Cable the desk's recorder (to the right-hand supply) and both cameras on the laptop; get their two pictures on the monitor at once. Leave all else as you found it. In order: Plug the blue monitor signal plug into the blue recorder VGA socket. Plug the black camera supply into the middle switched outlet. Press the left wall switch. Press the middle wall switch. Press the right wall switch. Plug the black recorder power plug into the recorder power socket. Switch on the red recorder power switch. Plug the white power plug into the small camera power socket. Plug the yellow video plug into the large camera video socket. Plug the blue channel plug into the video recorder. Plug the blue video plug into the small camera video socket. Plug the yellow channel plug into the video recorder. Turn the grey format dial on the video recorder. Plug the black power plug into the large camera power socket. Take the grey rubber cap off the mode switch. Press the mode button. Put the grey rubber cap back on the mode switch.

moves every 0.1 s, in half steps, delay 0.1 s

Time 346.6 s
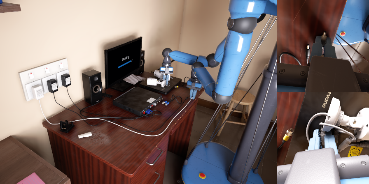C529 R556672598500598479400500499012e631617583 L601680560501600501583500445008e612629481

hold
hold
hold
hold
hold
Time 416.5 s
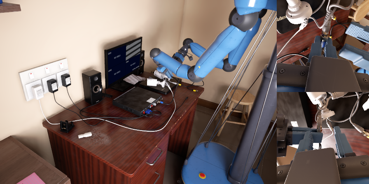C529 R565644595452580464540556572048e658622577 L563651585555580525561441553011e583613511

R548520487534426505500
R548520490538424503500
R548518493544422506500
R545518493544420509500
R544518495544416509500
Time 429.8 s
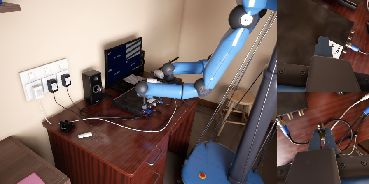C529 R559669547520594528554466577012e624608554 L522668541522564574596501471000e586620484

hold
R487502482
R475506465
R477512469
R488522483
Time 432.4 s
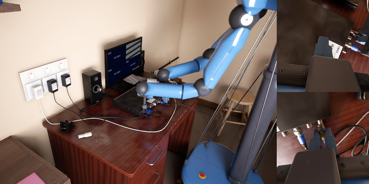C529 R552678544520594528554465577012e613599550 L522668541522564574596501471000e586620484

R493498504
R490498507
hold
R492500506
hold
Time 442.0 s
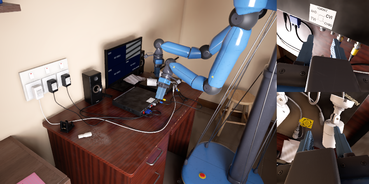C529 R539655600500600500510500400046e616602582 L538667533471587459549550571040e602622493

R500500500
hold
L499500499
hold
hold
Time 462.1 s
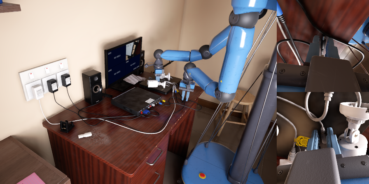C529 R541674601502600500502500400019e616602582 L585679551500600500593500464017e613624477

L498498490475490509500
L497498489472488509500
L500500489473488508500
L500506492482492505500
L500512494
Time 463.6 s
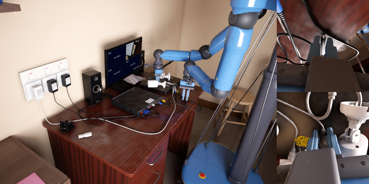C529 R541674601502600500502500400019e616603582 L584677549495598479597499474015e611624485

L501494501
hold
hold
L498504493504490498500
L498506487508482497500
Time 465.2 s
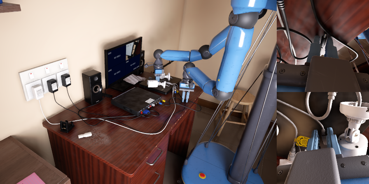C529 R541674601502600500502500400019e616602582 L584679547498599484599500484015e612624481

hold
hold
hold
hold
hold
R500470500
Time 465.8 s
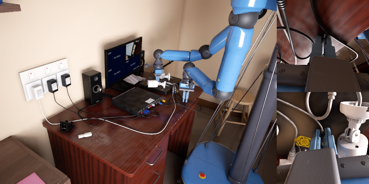C529 R541674601502600500502500400010e616602582 L584679547498599484599500484008e612624481

R500440500
R503434500
R504438501500496500500
R506450506506482503500
R510464510511466505500 L500496500501500501500
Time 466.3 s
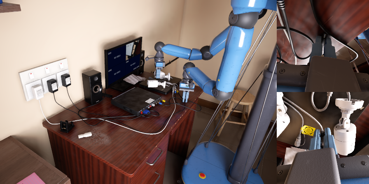C529 R541659601501600501506501400010e618604582 L584679547498599484599500484008e612624481

R517480511516452507500 L499472504511500505500
R520488514519444509500 L499446507524502509500
R520490514519440509500 L496438510527502509500
R520490514520440508500 L493440516524498506500
R520492514521440509500 L491450533517482488500
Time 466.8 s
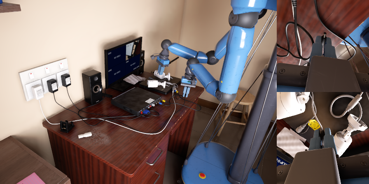C529 R546654605489598514552518417010e628611579 L583668549492600501598508484008e614623475

R519492512519440512500 L489460550510464466500
R519494512513440515500 L486468564510456454500
R517494511509440517500 L485472571511456453500
R519492507506440520500 L485476574511456450500
R520490502506440520500 L486478575513458449500
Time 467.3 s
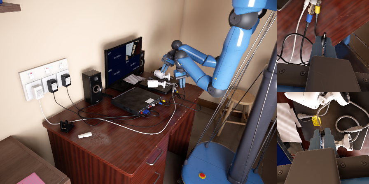C529 R551651608466593515584537461010e643618577 L580658565523596515595474519008e607623488

R521492501508440521500 L488480577510460449500
R521492501505440521500 L487480578507462449500
R521492501499440521500 L484480575507464452500
R521492498495440520500 L481482570506470459500
R524490498492440520500 L479488554499488472500
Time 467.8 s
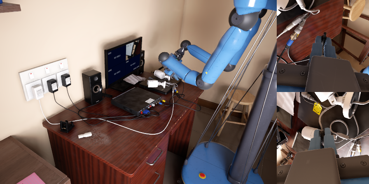C529 R557649608445583490582556512010e657622577 L576653586556574537560433545008e594619502

R525492497492440520500 L478496535493504487500
R527492498492440520500 L486500517
R527490498493442519500
R517492497496464510500 L501498499500500500500
R506496497
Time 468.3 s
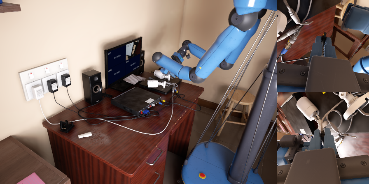C529 R564647608446571454554571546010e656621583 L572652593562570535553429547008e586614510

R501498499500498500500
hold
hold
hold
R491512492
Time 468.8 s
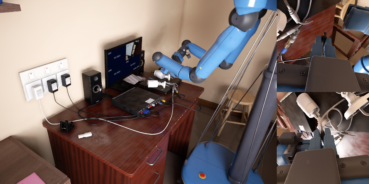C529 R564646607447571453553571547010e655620584 L572652592563570535553429547008e586614510

R485524483
R483526481
R484524482500502500500
R494514486
R504504490
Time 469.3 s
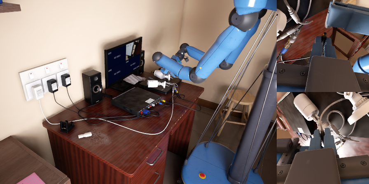C529 R561652603447571453553571546010e654621583 L572652592563570535553429547008e586614510

hold
hold
L500500500
R500500500
L500500500500502500500
L500500500499508499500
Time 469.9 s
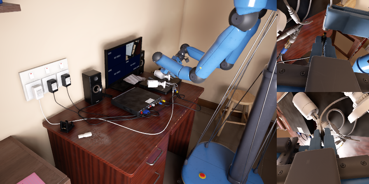C529 R561653602447571453553571546010e655621582 L572652592563570535553429547008e586614510

L499500501496512496500
L497500503
L496500504
hold
hold
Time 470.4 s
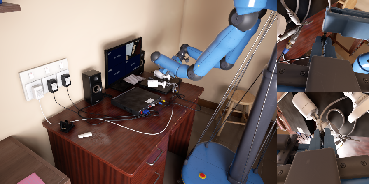C529 R561653603447571453553571546010e655621582 L571652593566569530554429545008e583612514

hold
L500498500
hold
L500498500
L500498500
hold
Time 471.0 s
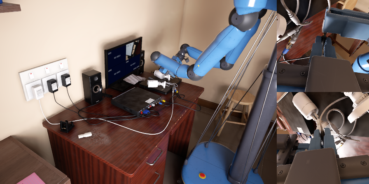C529 R561653602447571453553571546010e655621582 L571652593566569530554429545008e583611514

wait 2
L499500501
L497500503
hold
L497498503
L497498503
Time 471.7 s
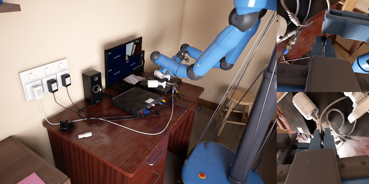C529 R561653602447571453553571546010e655621582 L571652594566569530554429545008e583611514

L496500507
L495500509
hold
L494498506501500501500
L496498504
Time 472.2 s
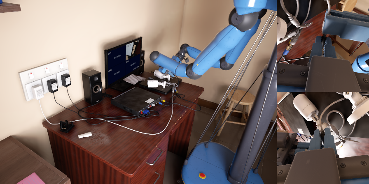C529 R561653603446571454553571547010e655621582 L570652594566569529554429545008e582610516

hold
hold
L499500501
R504500493 L500500500
L496498502
L494496503
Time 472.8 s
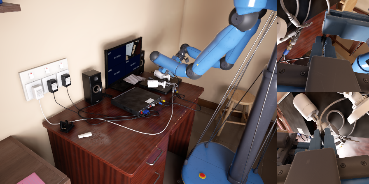C529 R561653603446571454553571546010e655621582 L570652594566569529554429545008e582610515

L494496506
L497496506
L499498507
L499500507
L499502507
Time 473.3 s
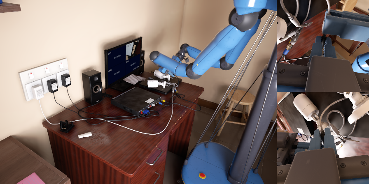C529 R561652603446571454553571546010e655621582 L570652594566569528554429545008e582610516

hold
L499502504
L499502501
L497500500
hold
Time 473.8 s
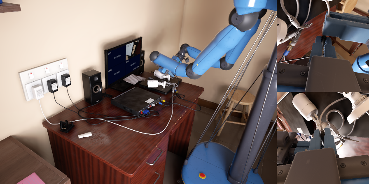C529 R561653603447571454553570547010e655621582 L570652595566569529554429545008e582610516

L497498500
L497496500
hold
L499496501
hold
L497496503
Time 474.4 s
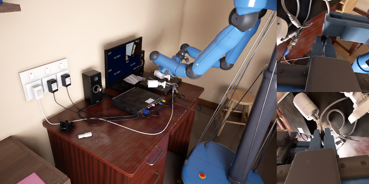C529 R561652603446570454553571546010e655621582 L570652594566569529554429545008e582610516

hold
hold
L499498504
L497498506
hold
hold
L497498503
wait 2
L495498509
L490498513
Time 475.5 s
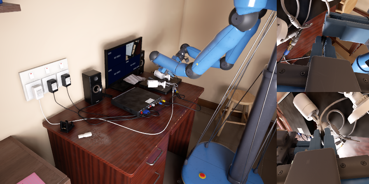C529 R561652603446571454553571546010e655621582 L570652595566569529554429545008e581610516

L488498516
L488498516
L490498513
hold
hold
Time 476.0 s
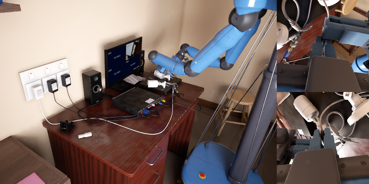C529 R560652604445571455553571547010e655621582 L568652597567569528554429545008e579608519

L493496507
L497498503
L503498497
L506498494
L507498490
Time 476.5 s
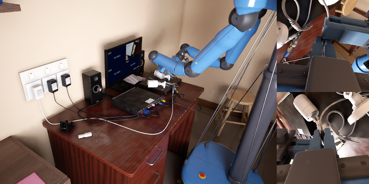C529 R561652603446571454553571546010e655621582 L569652596566569529554429545008e580609518

L507498493
hold
hold
hold
L500498500500502500510
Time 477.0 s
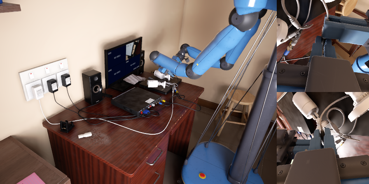C529 R562652602447570453553571546010e656621582 L569652595566569530554429545008e582610516

L499498501
L499498501
L497496500
L484482493
L470470485500498500516
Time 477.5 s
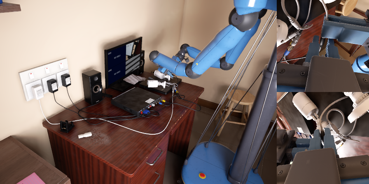C529 R561653602447571453553571546010e656621582 L569652595566569529555429545018e581609517

L463466478
R501502499503498497500 L458468469500496500500
R510518501518494481500 L451478448503484503500
R516532504533492465500 L440490432506472506500
R518538504541490459500 L434494448506468506500
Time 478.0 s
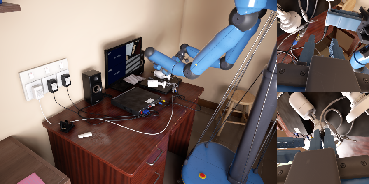C529 R562655603452576457556565551010e654621582 L558644587563570534553430548034e578610512

R521538504543488458500 L427498481506468506500
R521536507543488455500 L423502529506468506500
R520536511540490458500 L421504569504468507500
R516534509530492468500 L419506588504468507500
R511530505521494478500 L424506585504470507500
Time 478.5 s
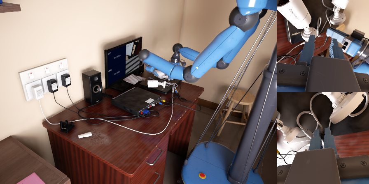C529 R568665604491599489566514574010e646619580 L537644587545570555540429558034e574610507

R504528501511498488500 L453502552503482506500
R503526497503500497510 L486498517502492504500
R503514497
hold
hold
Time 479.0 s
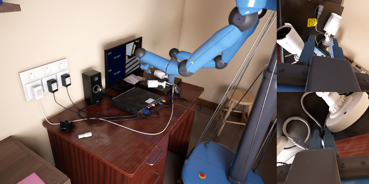C529 R569672605502600499565500576015e643618579 L527644599534571562534429562034e569605513

hold
hold
R500500500 L500500500
hold
hold
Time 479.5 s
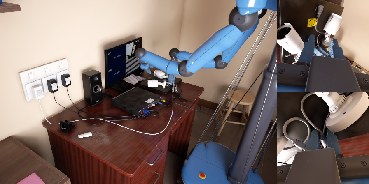C529 R569672605501600499565500576020e643618579 L527644599534571562534429562034e570605513

hold
hold
hold
R500468500502500504500 L493498493
R499438501503500508500 L487498488
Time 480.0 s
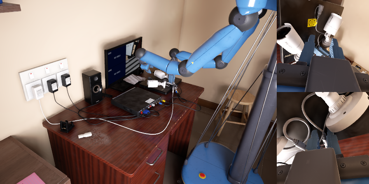C529 R569672605501600499565500576020e643618579 L527644599534571562534429562034e570605513

R499430501503500508500 L485498486
R496432502503500506522 L487500488
R482440505 L491500492
R462452511501498501500
R433472522500496500500
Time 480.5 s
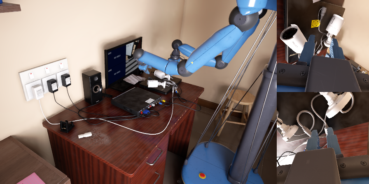C529 R567655605495600501565502576020e642618579 L524644596534571562534429562034e568605512

R407492531499496499500
R399508537498496496500
R402518539498494496500
R422522536500496497500
R441524530500496497500
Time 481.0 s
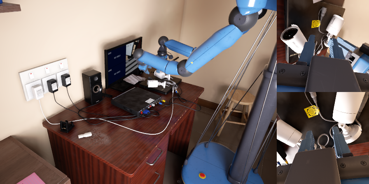C529 R543654614498600500561501579042e620604587 L523644596534571562534429562034e568605512

R448524528
R461518521500498500500
hold
hold
R500500500
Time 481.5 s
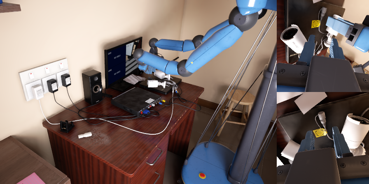C529 R531659620500600500560500580042e606589593 L523644596534571562534429562034e568605512

hold
hold
R500508500500498500478
R501516501
R501518501501498501500
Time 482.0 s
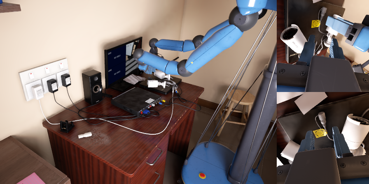C529 R531659620500600500559500581042e606589593 L523644596534571562534429562034e568605512

R501516501501498501500
R503518500501496501500
R501516501
R501518501501498501500
R501518501501498501500
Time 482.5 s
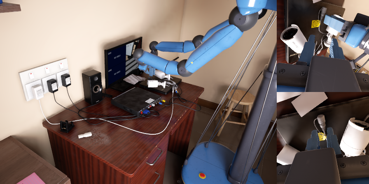C529 R532665620499600501557500582020e606589593 L523644596534571562534429562034e568605512

R500522500
R500526500
R500528500
R500526500
R500516500
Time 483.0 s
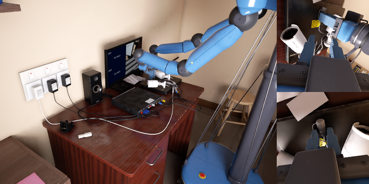C529 R532671621499600501556500583020e603585594 L523644596534571562534429562034e568605512

R500504500
hold
hold
R500500500500498500480
hold
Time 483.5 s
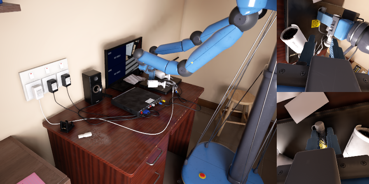C529 R532673621498600501556500583020e601582595 L523644596534571562534429562034e568605512

hold
hold
hold
hold
hold
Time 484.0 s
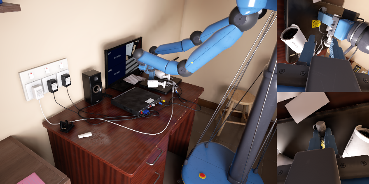C529 R532673621498600501556500583012e601582595 L523644596534571562534429562034e568605512

R500478500
R501458499499500501500 L503498506
R510456493486500509500 L519498532
R517462485471496516500 L535498556
R521466481460494522500 L538500561
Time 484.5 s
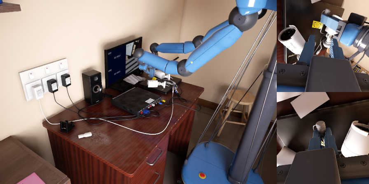C529 R532666620495600497556505583012e608591593 L525644599534571562534429562034e568604513

R522468477454494525500 L534504554
R525468474453492527500 L522514538
R525466474451492528500 L512518522
R523464475450492527500 L506510508
R523466478454492525500 L501502501
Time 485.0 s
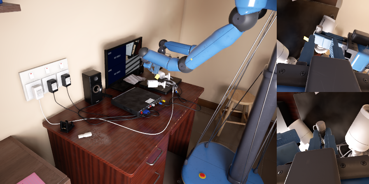C529 R539657614474586457544550575012e622602598 L532647612534571562534429562034e570602520

R517478488471496516500
R506492497489500506500
hold
hold
hold
